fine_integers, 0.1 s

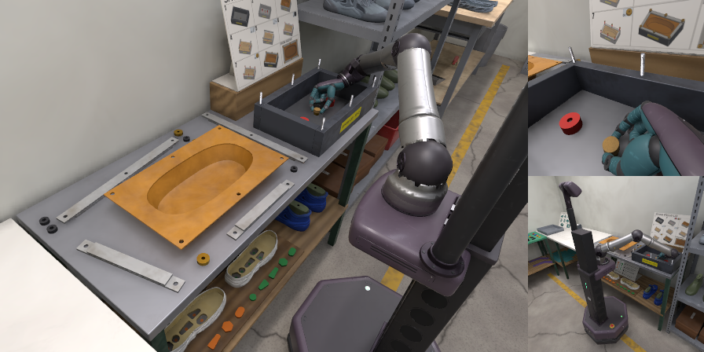R 502 -329 852, -16 65 -74, 96 26 2, 10, tips 17 30 124, 16 65 125, 6 45 62, -10 43 56, -22 42 51. Base. Camera 0 777 1509, 42 -65 -64, -81 -59 7
50154,-32897,85226,-15110,-19947,-6084,993,1721,3014,12394,1580,6486,12472,618,4529,6221,-989,4321,5593,-2194,4217,5070,0,0,0

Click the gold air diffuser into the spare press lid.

50044,-32753,84475,-15055,-19897,-6000,0,1611,4613,11899,1807,4995,11971,617,4449,6283,-1000,4344,5587,-2158,4219,5061,1,18,3
